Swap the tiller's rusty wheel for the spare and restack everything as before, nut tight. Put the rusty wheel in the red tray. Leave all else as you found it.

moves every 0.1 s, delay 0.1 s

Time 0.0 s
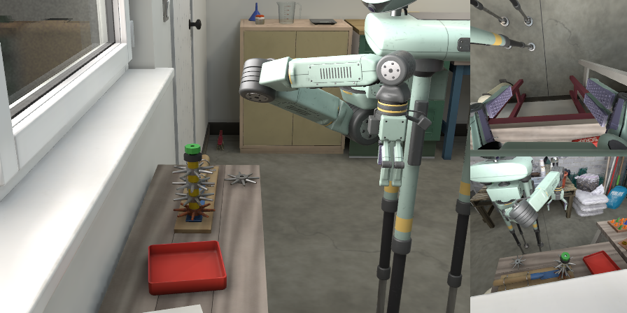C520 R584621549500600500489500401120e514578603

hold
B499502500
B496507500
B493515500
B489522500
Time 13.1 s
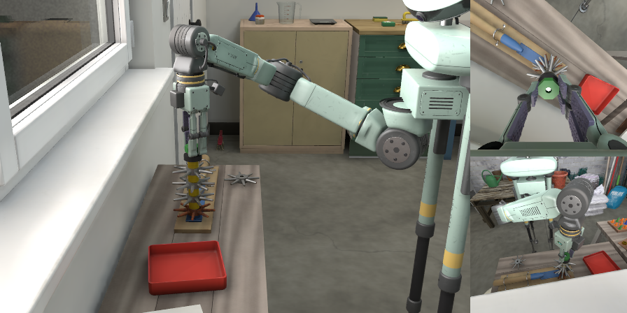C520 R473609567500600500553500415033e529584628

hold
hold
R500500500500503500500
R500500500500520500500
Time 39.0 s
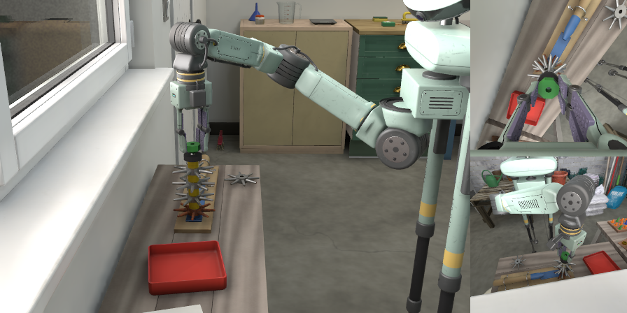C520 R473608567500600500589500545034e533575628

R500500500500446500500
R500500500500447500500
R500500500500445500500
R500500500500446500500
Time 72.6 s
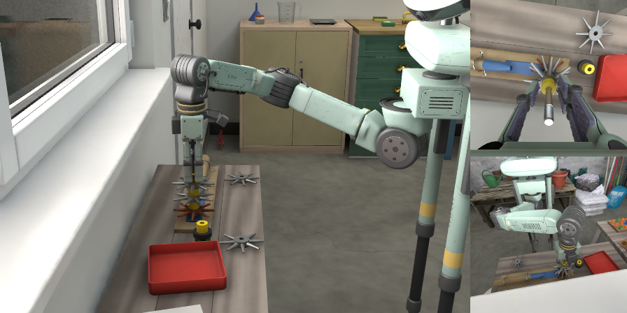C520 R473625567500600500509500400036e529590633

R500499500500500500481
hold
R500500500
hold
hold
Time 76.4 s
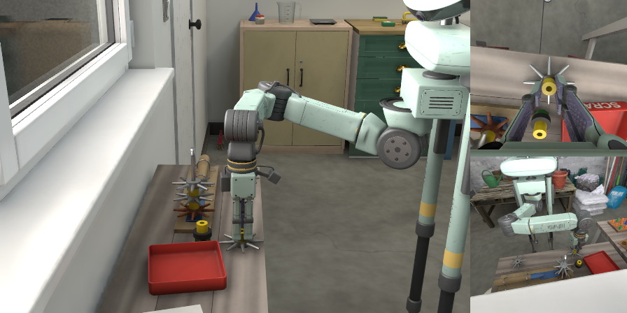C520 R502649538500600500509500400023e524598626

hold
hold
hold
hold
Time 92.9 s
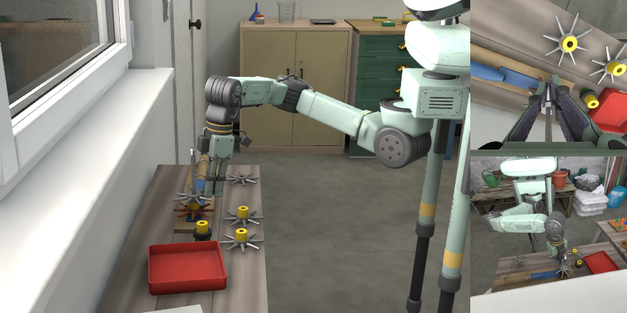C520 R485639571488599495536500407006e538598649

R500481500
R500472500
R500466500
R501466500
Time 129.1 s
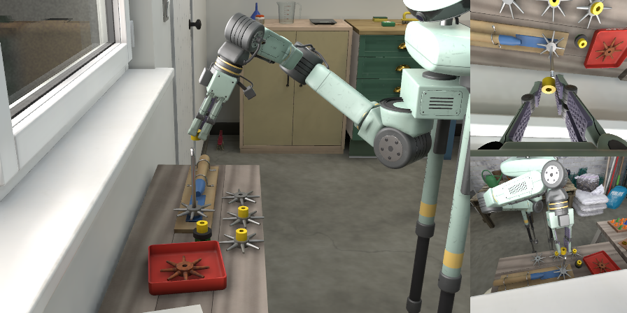C520 R477599568457590497509500400024e545576645

R496508497e491513499
R499507500e495510501
R500505500
hold
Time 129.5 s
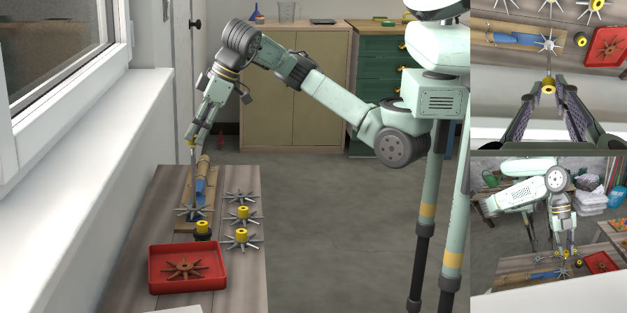C520 R475601567456590496509500400024e541580644

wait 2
R500501500
R500504500
R500506500
R500506500
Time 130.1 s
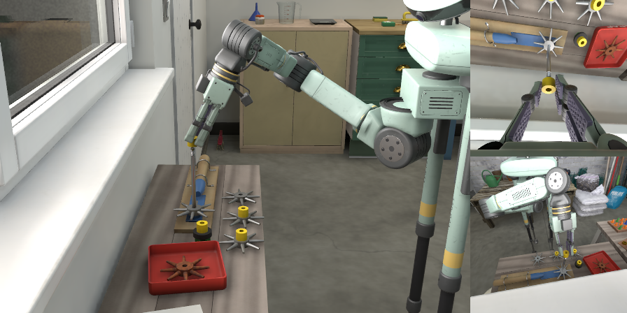C520 R475602567456590496509500400024e541581644

R500505500
R500505500
R500506501
R500506501
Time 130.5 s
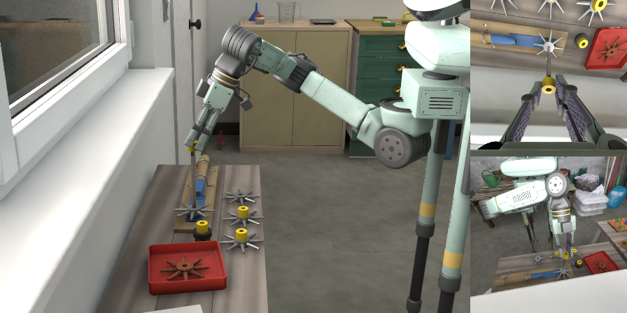C520 R475605567456590496509500400024e541582645

R500505500
R500506500
R500506500
R500506500
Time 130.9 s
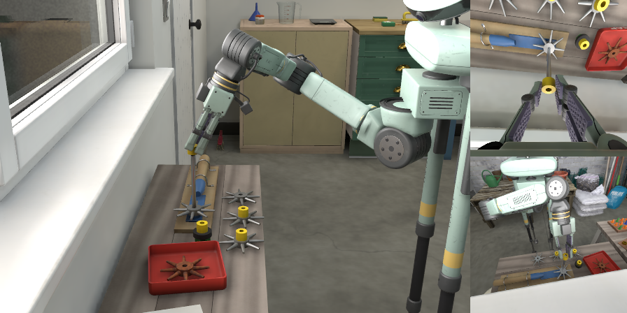C520 R475608567456590496509500400024e541583645

R500504500
R500500500
hold
hold
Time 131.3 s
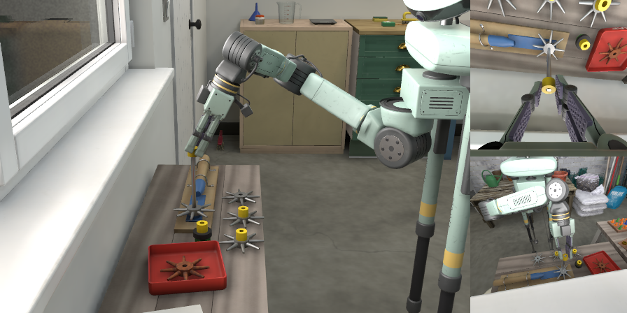C520 R475609567456590496509500400024e541584646

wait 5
R500499500
R500498499
hold
R500501500
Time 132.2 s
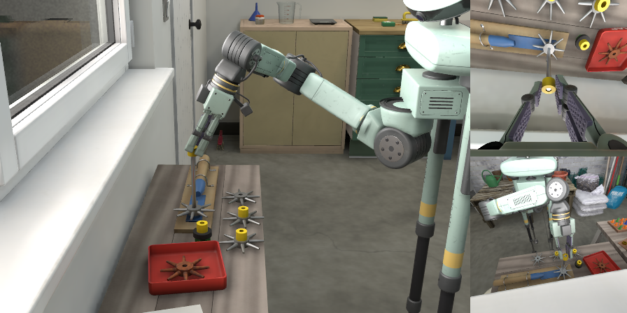C520 R475608567456590496509500400024e541583645

R500504501
R500505500
hold
R500500500
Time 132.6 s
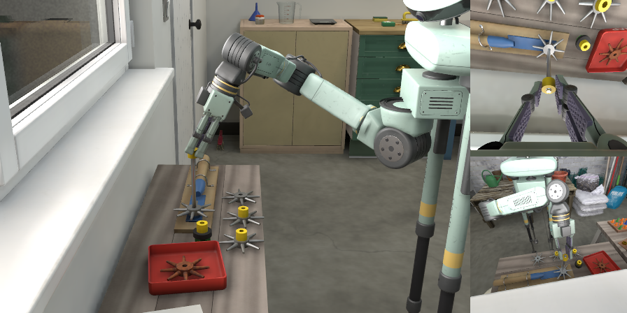C520 R475610567456590496509500400024e541584646

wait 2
R500507500
R500515500
R500525500
R500532500
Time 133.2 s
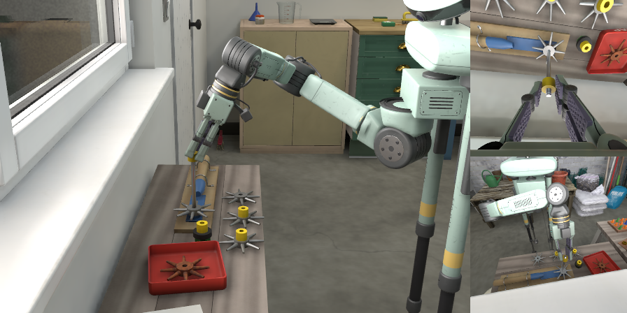C520 R475613567456590496509500400024e541585646

R500535500
R500536500
R500535500
R500534500
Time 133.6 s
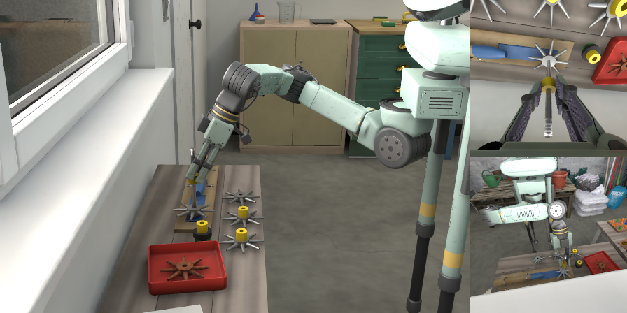C520 R475628567456590496509500400024e540592649

R501529500
R501522500
R500513500
R500507500
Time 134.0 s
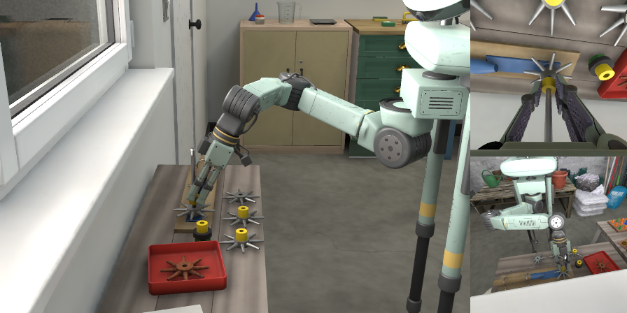C520 R475640567456590496509500400024e540597651

R500503500
hold
hold
R500500500500500500512
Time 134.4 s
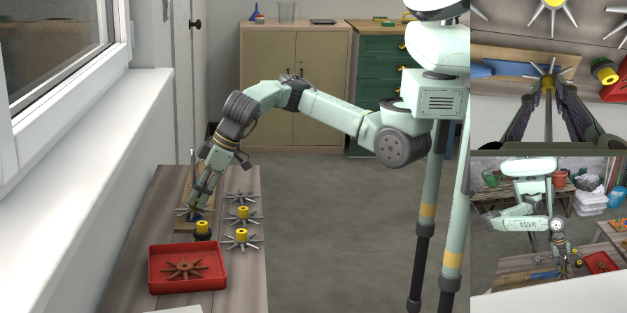C520 R475642567456590496509500400024e540598651

hold
hold
hold
R501499500
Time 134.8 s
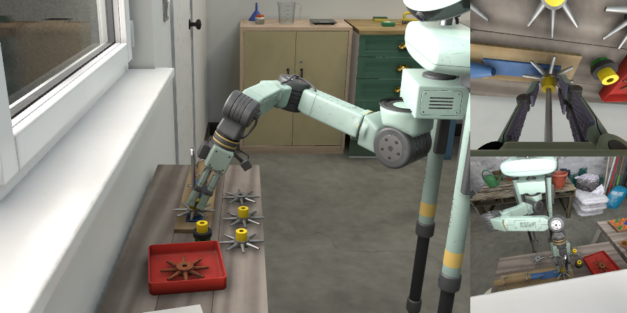C520 R475642567456590496509500400036e540598651

R504497500e500503501
R507494501e501501501
R512491501
R517488503
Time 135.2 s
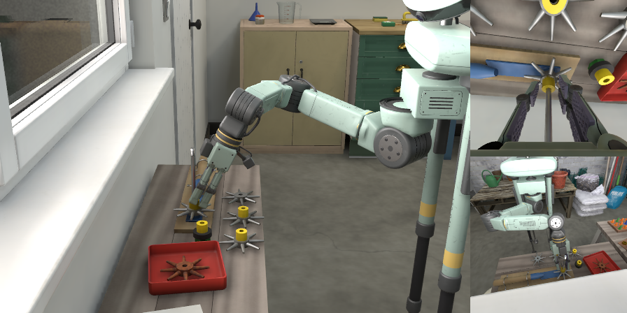C520 R478641567456590496509500400036e540599652

R524489511500501497500
R531492519500500494500
R536497530501500492500
R537503536501500490477
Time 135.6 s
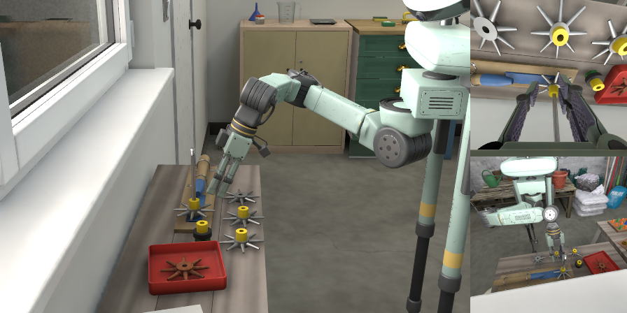C520 R489636573461592496509500400036e545596656

R537508540501501488500
R536512540501501487500
R534514540502500488500
R531516538502500489500
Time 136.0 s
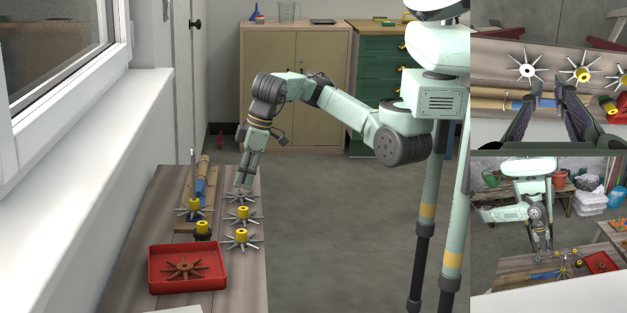C520 R506640590476597498508500400018e559600668

R522516528501500491500
R514516518501500493500
R507513509
R503508503
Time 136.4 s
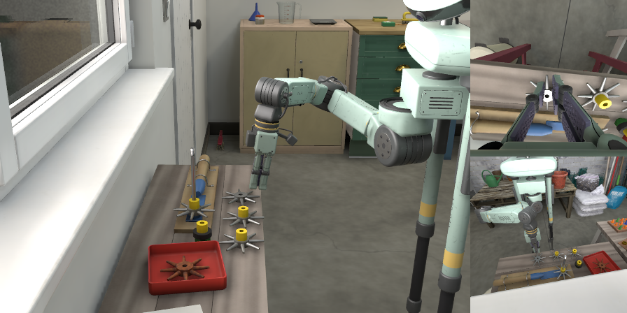C520 R514647601487599499508500400013e571605675

R501504500
R500503500
hold
R499500500
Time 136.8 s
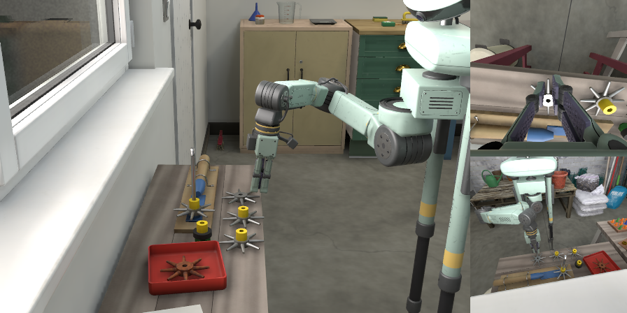C520 R515649601488599499508500400013e571606675

hold
hold
R499505500
R499510500500499500500
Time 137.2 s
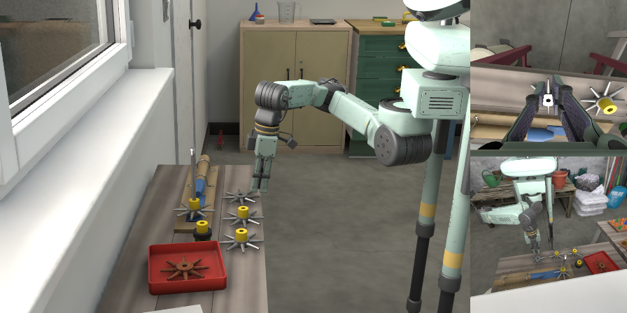C520 R514649601488599499508500400013e571606675

R499511500
R500511500
R500508500
R500504500
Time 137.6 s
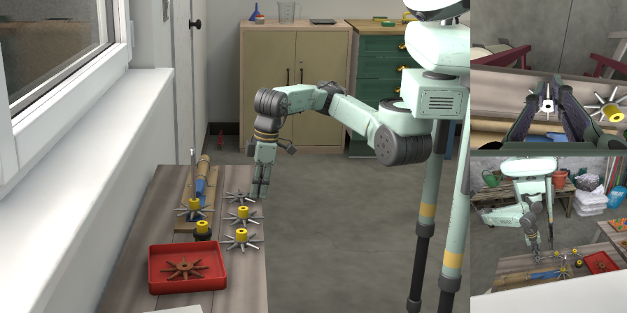C520 R514653601488599499509500400013e571609675

R500502500
hold
hold
hold
R500500500500500500487
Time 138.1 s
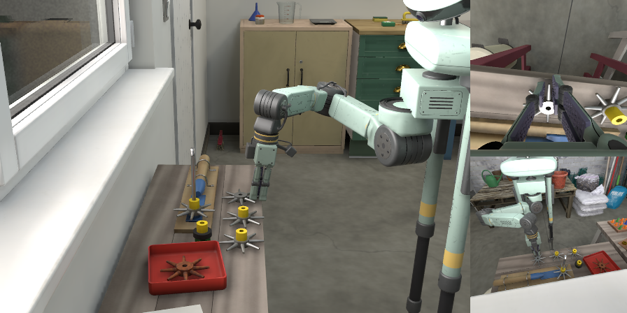C520 R514654601488599499509500400013e571609675

hold
hold
hold
hold
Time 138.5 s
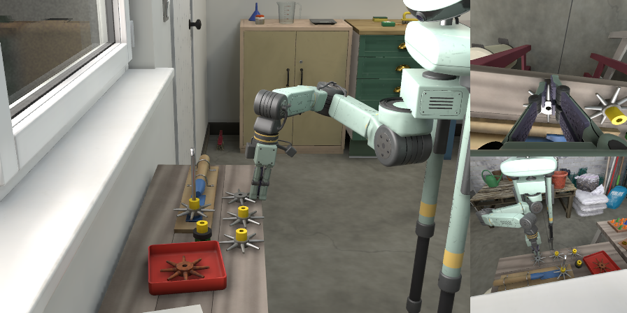C520 R514654601488599499509500400006e571609675

hold
hold
hold
R500496500
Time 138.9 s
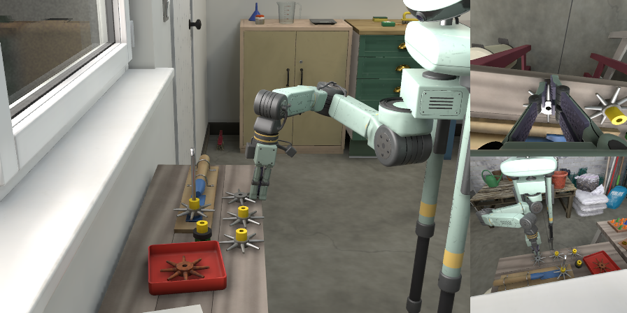C520 R514655601488599499509500400006e571609675

R500489500
R499477500
R498465498
R496455494500498500500e497463492
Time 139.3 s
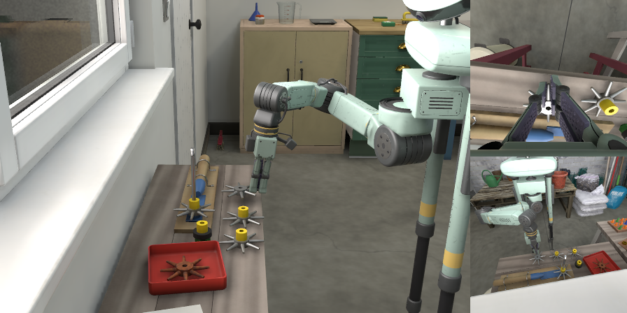C520 R514647601488599499509500400006e571607675

R492450490500497500500e494458488
R488448486500496500500e486465484
R484449481500495500500e478471479
R481453477500493500500e475473475
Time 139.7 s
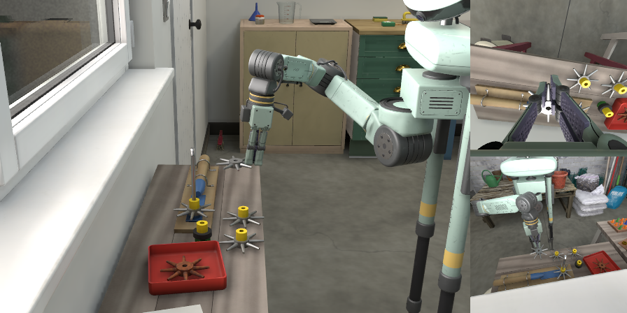C520 R510625596488599498514500401006e567591670

R478455474500493501500
R474458471500492501500
R471463469500491500500
R469471468500492501500
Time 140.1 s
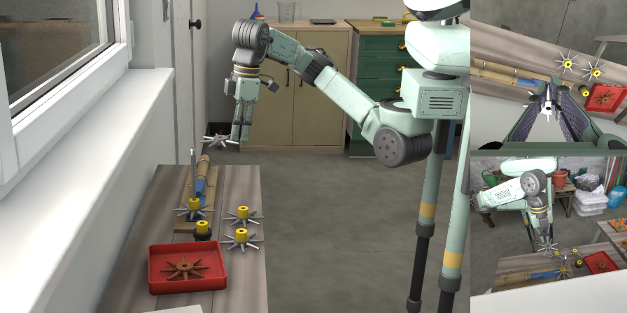C520 R501608586489599497524500403006e555580657

R469482470500493501500e470496466
R473493476500494501500
R479505484500496501500
R488509492
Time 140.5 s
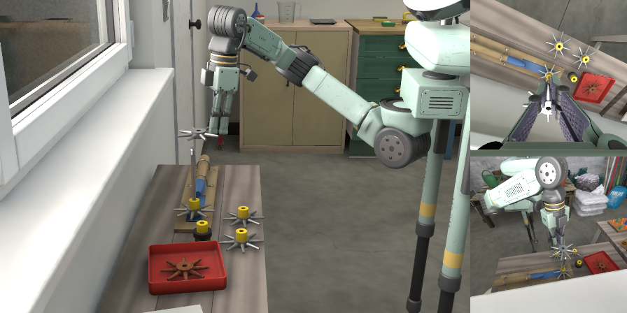C520 R487599572490599496535500406006e542577642

R495509498
R499507500
R500505501
R500503501
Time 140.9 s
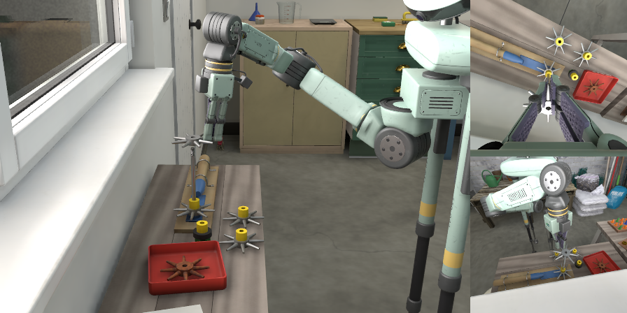C520 R485603571489599496536500407006e540578641

R500501500
hold
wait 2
R500501500
R499503500
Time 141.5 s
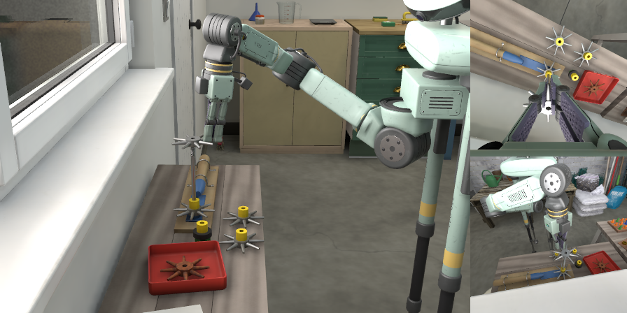C520 R485603571489599496536500407006e540579641

R499505500
R499505500
R500505500
R500506500
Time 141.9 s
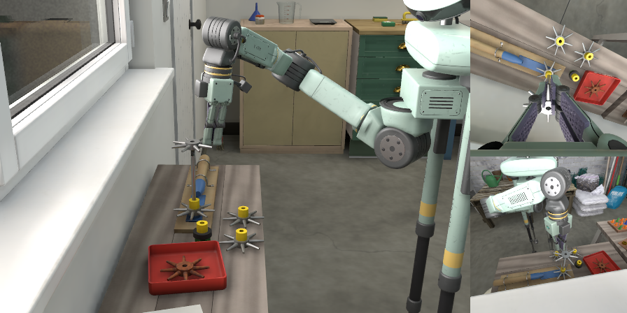C520 R484606571489599496536500407006e540579641

R500506500
R500505500
R500505500
R500506500
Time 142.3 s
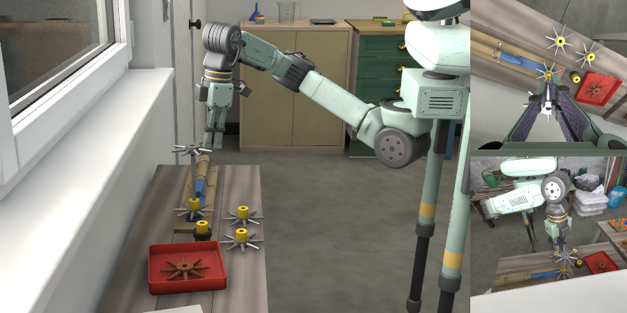C520 R484608571489599496536500407006e539581642

R500506500
R500505500
R500504500
hold
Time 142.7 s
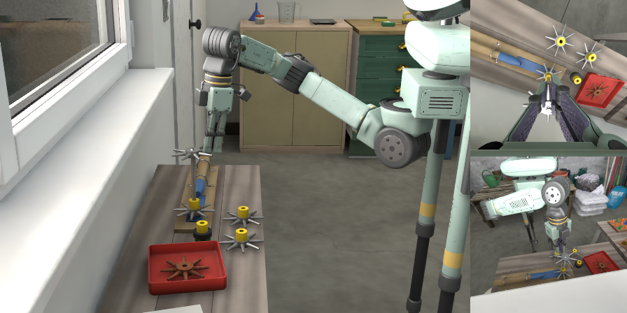C520 R484611571489599496536500407006e539582643

hold
hold
R500505500
R500512500
R500521500
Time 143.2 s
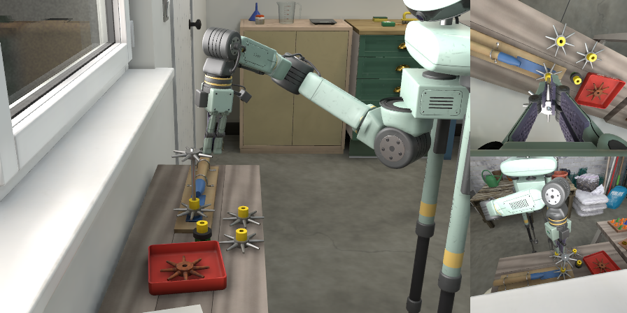C520 R484612571489599496536500407006e539583643

R500527500
R500532500
R500532500
R501530500
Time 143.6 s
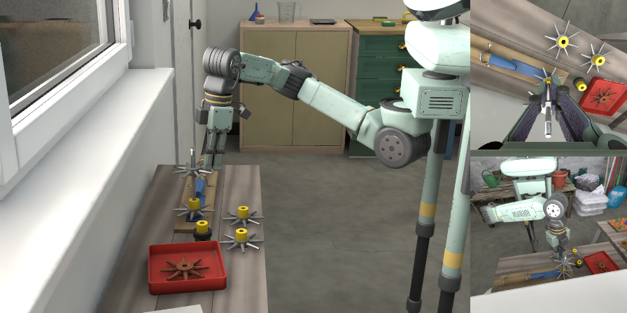C520 R484623571489599496536500407006e539588646

R500529500
R500524500
R500517500
R500510500
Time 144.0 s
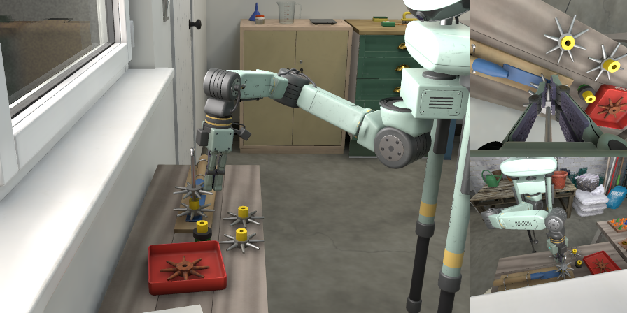C520 R484636571489599496536500407006e538594648

R500505500
hold
hold
hold
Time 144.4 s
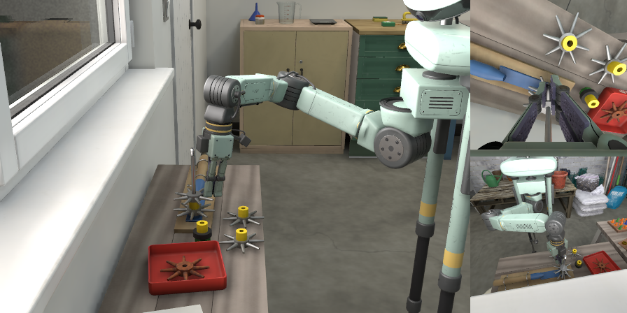C520 R484639571489599496536500407006e538596649

R500500500500500500510
R500500500500500500507
hold
hold
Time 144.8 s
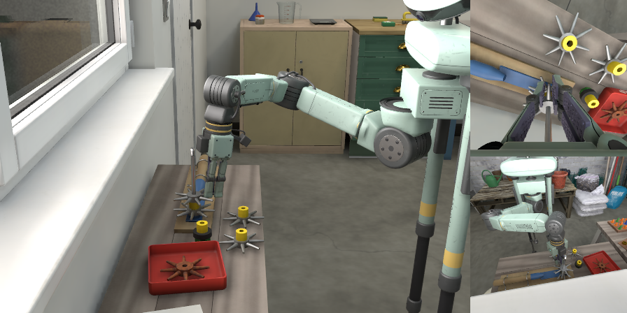C520 R484639571489599496536500407013e538596649

R500497500
R500492500
R504488500499501502500
R510488499498504504500
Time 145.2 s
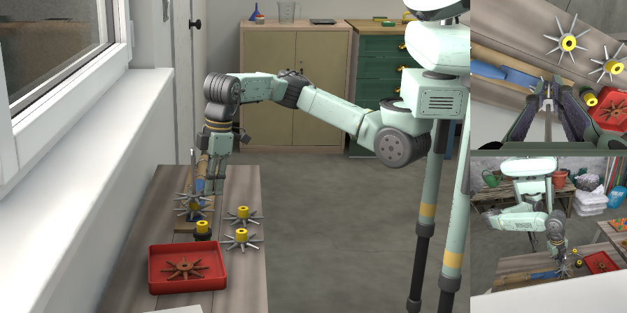C520 R484637571489599496536500407013e538595648

R520493498497508508523
R530500497496511513500
R535506496496513515500
R535511497496513515500
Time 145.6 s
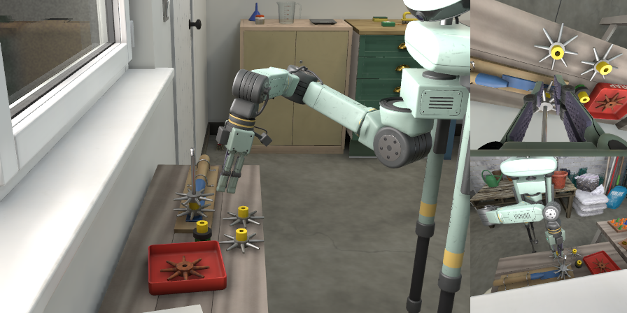C520 R495635570472596494523500403022e545593654

R528514497497510512500
R520515498499507507500
R510513499500504503500
R503510500
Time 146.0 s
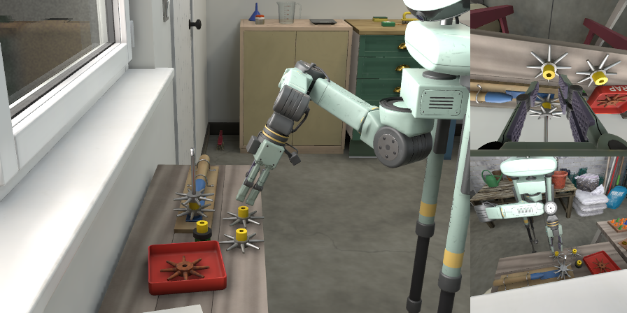C520 R506641569457590496509500400036e551591659

R501506500
R500503500
hold
hold
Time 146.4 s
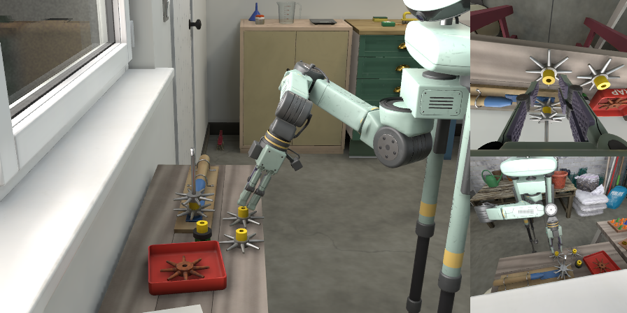C520 R506643569456590496509500400036e551592659

R500505500
R500510500
R500512500
R500511500
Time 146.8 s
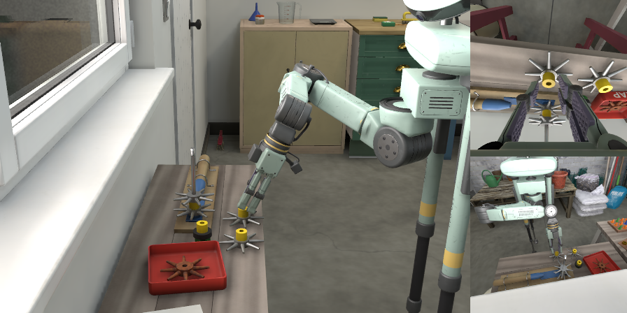C520 R506645569457590496509500400036e550593659

R500508500
R500505500
hold
hold
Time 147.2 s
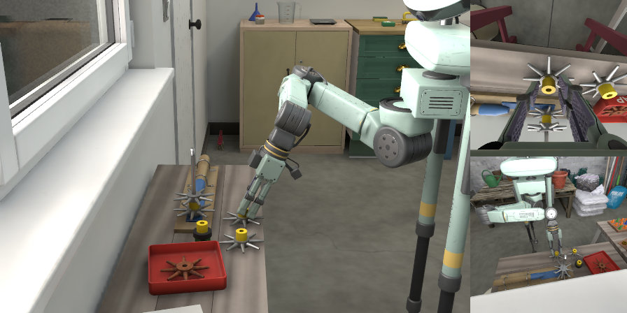C520 R506649569457590496509500400036e550594660

hold
R500500500500500500481
hold
hold
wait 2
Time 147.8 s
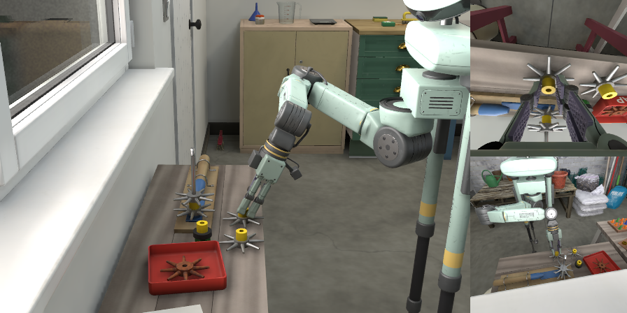C520 R506649568457590496509500400024e550594660

hold
hold
hold
R500496500
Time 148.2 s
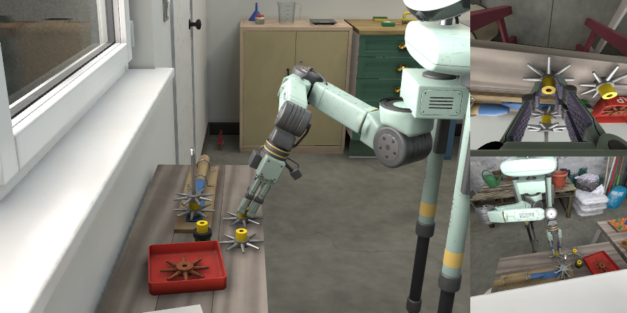C520 R506649568457590496509500400023e550594660

R500489500
R497480500
R493472500
R488463500
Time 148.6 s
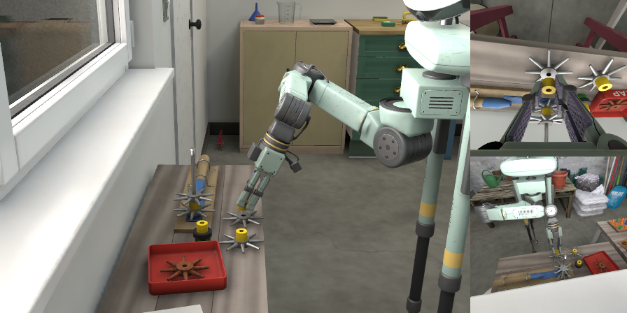C520 R505643569457590496509500400023e550592659

R482455499
R477450499
R474449499
R473451499
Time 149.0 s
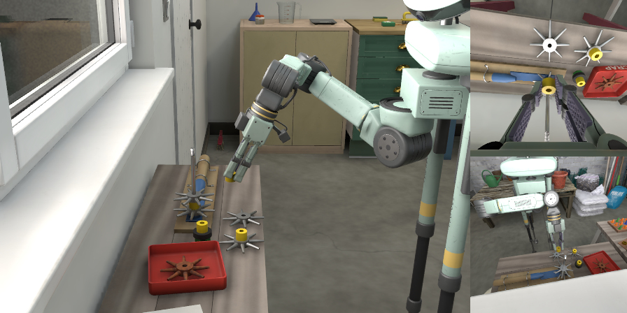C520 R497622568457590496509500400023e550585656

R471452499
R469456498
R468464498
R471478498
